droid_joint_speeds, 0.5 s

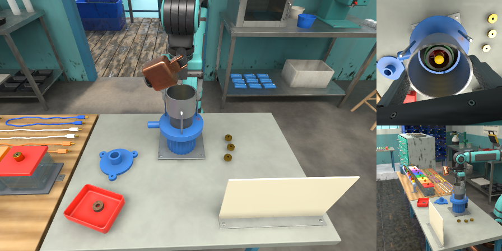R joints 9 -26 117 0 89 -9, 389 -52 229, 0 0 -100, 0 100 0, 94. Camera 927 -60 582, -75 4 -66, 4 100 2

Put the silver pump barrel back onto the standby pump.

[0.00, 0.00, 0.13, 0.00, -0.13, 0.00, 0.24]
